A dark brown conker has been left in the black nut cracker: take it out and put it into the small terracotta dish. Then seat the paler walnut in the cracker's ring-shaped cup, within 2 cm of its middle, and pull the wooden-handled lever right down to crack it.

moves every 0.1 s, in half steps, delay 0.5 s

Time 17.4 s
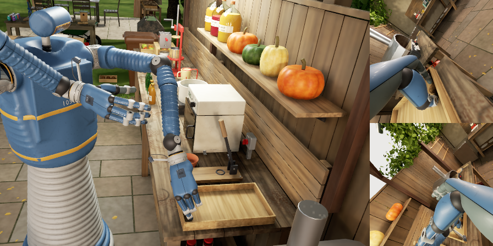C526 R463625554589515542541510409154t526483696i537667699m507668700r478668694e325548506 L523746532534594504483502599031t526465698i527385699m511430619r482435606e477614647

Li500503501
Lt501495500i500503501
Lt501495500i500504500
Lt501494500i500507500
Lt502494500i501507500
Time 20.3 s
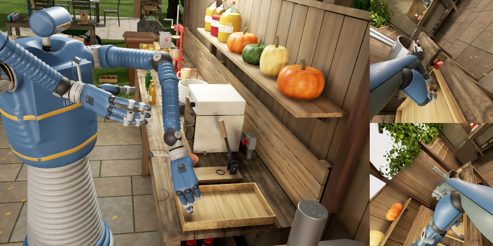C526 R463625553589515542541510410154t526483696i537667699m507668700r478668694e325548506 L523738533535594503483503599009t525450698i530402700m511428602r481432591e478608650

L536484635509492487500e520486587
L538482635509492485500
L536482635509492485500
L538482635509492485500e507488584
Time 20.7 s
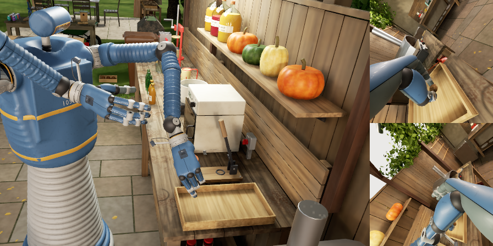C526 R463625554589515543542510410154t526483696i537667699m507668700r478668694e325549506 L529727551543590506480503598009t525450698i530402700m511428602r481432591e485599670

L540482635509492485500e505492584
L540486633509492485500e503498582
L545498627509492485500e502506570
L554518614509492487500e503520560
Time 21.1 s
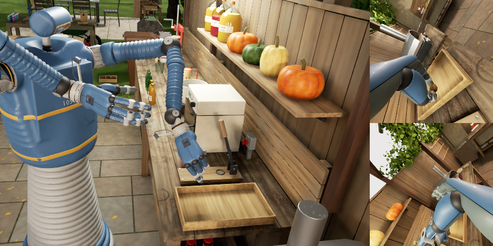C526 R463625554589515543542510410154t526483696i537667699m507668700r478668694e325549506 L536724574551586509477503597009t525450698i530402700m511428602r481432591e489597688

L562540593507494491500
L568560566
L568568542t505472492m500500499r500499499
L565568527
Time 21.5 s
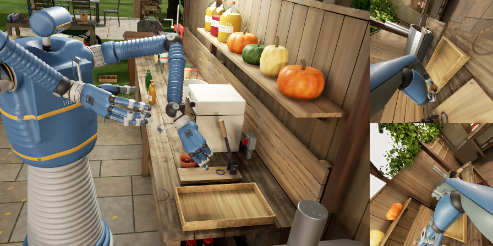C526 R463625554589515543542510410154t526483696i537667699m507668700r478668694e325549506 L543721596558580513473503596009t525450698i530402700m511428602r481432591e489596706

L554562519e512564481
L544554516
L527544512
L515534507
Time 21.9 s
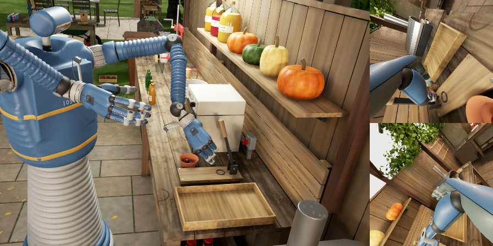C526 R463625554589515542541510409154t526483696i537667699m507668700r478668694e325549506 L555728612561577517471502596009t525450698i530402700m511428602r481432591e490603713

L502522502
L498510500
L496506502500500498500
hold
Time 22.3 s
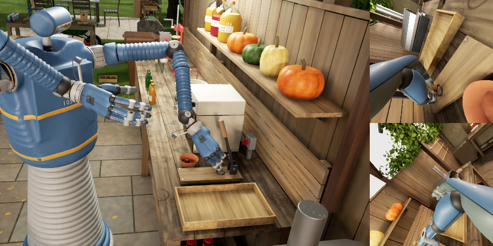C526 R463625554589515542541510409154t526483696i537667699m507668700r478668694e325548506 L565739615561577519470500596009t526450698i530402700m511428601r481431590e492611711

hold
hold
L496502502t503486496i502514496
Lt501500500i500501500
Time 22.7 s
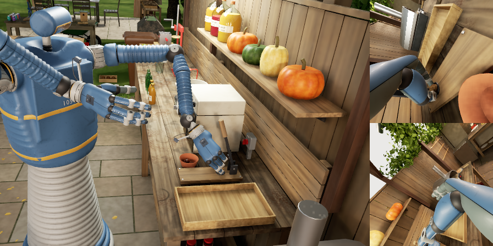C526 R463625554589515542541510409154t526483696i537667699m507668700r478668694e325549506 L566743615562577518471501596009t525450698i529401700m511428601r481431590e492614711

L496500502t500502500i500499500
L496498500t500503500i500498500
L494494499t500503500i500497500
L492490499t501507500i499492500m500500503r500502504
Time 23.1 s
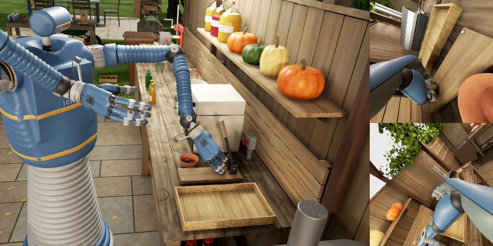C526 R463625554589515542541510409154t526483696i537667699m507668700r478668694e325549506 L566743615562576518471502596009t525450698i530401700m511428601r481431590e492614711

L484474497i498490500m500505507r500502508
L475452494i498493500m499499511r500502508
L455426488500500502500i499498500m499500510r500501509e494452499
L438408483500500504500i500501500m500500504r500502508
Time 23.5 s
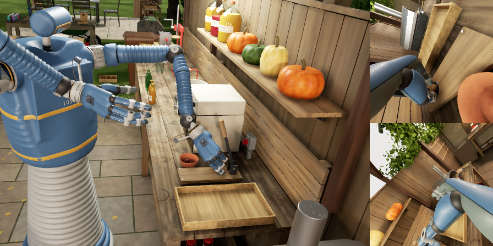C526 R463625554589515542541510409154t526483696i537667699m507668700r478668694e325549506 L566743616562576518471501596013t525453698i529399700m511428601r481431590e492614711

L430394482499502508500i500502500m500500504r500502507
L433384486499502510500m500500504e478404504
L441376491499504516500e471392509
L447374494500506518500m500500504
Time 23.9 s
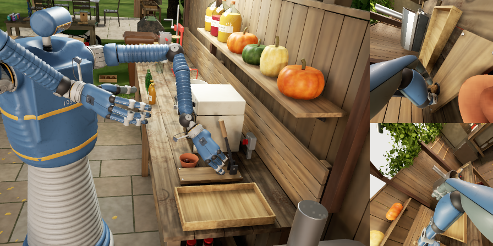C526 R463625554589515542541510409154t526483696i537667699m507668700r478668694e325549506 L565740615562576518471502596023t526459698i528390700m511431608r482433597e492611712

L453370494498506522500m500500503
L455370496498506522500
L461368495496506522500e431352466
L468370497498506522500e414342439
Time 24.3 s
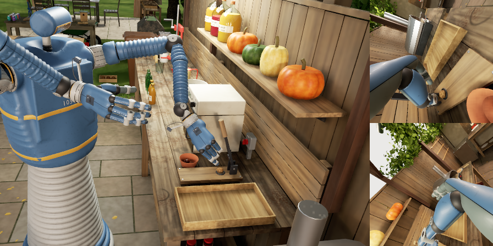C526 R463625554589515543541510410154t526483696i537667699m507668700r478668694e325549506 L553722612560579515473502596023t526460698i528390700m511430616r482435606e488594717

L482394500498504520500
L496420500499502514500
L504446502499500510500
L510454501501500506500e418406338
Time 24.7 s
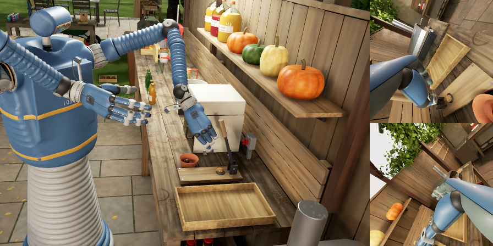C526 R463625554589515543541510410154t526483696i537667699m507668700r478668694e325549506 L545701611551586511477502597023t526460698i528391700m511431619r482435606e479573720

L508456501501500506500e415420327
L508454501501500506500e422442342
L512456505501500506500e440468367
L543462512501500506500e472500390
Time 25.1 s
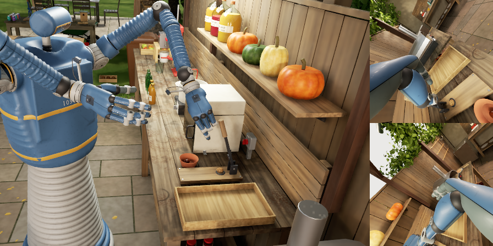C526 R463625554589515542541510409154t526483696i537667699m507668700r478668694e325549506 L541685611541591506481502598023t526460698i528391700m511431619r482435606e466552710

R496496502 L576470520501502508500e504526401
L598484524
L598494522
L580500517
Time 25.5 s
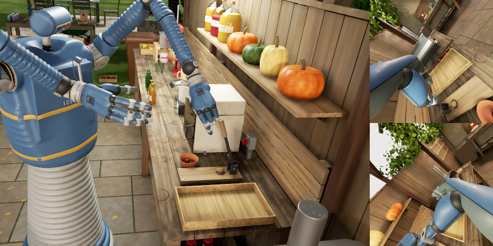C526 R463625554589515542541510409154t526483696i537667699m507668700r478668694e325549506 L543679611538592505482502598023t526460698i528391700m511431619r482435606e455541693

L557500513
L529496510
L510496505
hold
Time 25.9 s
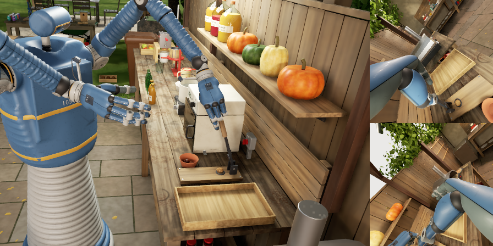C526 R463625554589515542541510409154t526483696i537667699m507668700r478668694e325548506 L555673613533594504484502599023t526460698i528391700m511431619r482435606e454544677

hold
hold
Lt501495500i501506500
hold
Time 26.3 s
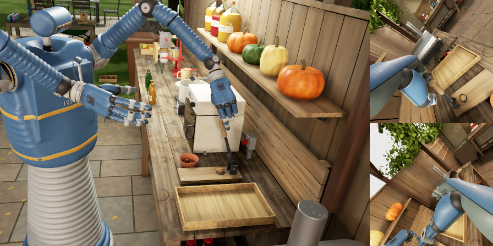C526 R463625554589515542541510409154t526483696i537667699m507668700r478668694e325548506 L566674615532595504483501599023t526460698i528391700m511431619r482435606e458548675

Lt500495500i500506500
Lt500496500i500506500
Lt500496500i500506500
L496496500t500496500i501507500
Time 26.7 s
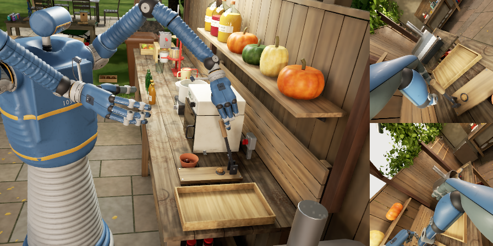C526 R463625554589515542541510409154t526483696i537667699m507668700r478668694e325548506 L566674615533594504483501599023t526459698i528391700m511431619r482435606e458548676

Lt500496500i501506500
Lt500496500i501506500
Lt500496500i501506500
Lt500495500i501506500
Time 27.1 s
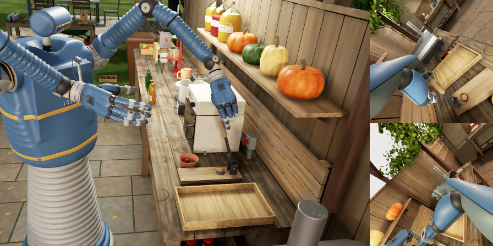C526 R463625554589515542541510409154t526483696i537667699m507668700r478668694e325548506 L566674615534594504483502599012t527453698i528399700m511430619r482435606e458548676

Lt500495500i501506500
Lt500495500i500501499
Lt500495500
Lt500495500
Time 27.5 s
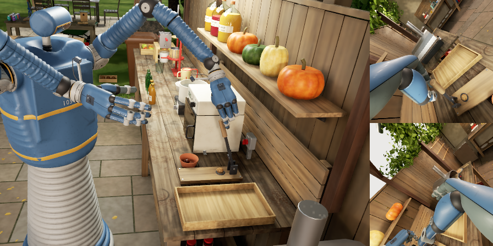C526 R463625554589515542541510409154t526483696i537667699m507668700r478668694e325548506 L566674615534594504483502599003t527448698i530407701m511430619r482435606e458548676

Lt499495500
Lt499495500
L490496499t500498499i500503499
L471502494t501491496i502511496m500500497r500500497
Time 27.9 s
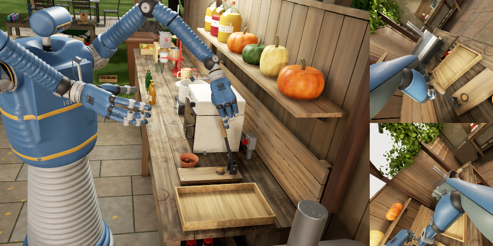C526 R463625554589515542541510409154t526483696i537667699m507668700r478668694e325548506 L566674615534594504483502599000t527442698i530410701m511430619r482435606e458548676

L445510489500500498500t502482493i503520493m500501495r500500495
L414526483t503476491i505527490m500501495r500500495e487486509
L384542478m500500495r500500495e492486525
L374556477m500500495r500500495e510498543
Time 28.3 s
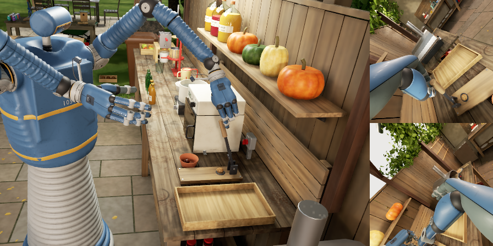C526 R463625554589515542541510409154t526483696i537667699m507668700r478668694e325548506 L566674616534594504483502599000t526437698i530409700m511430619r482435606e458548676

L378564478i505527489m500500495r500499495e534516567
L398564485500502504500t505481492i504527489m500500495r500499496e548534570
R500498500 L417560489m500500495r500499496
L429556492m500500495r500499496
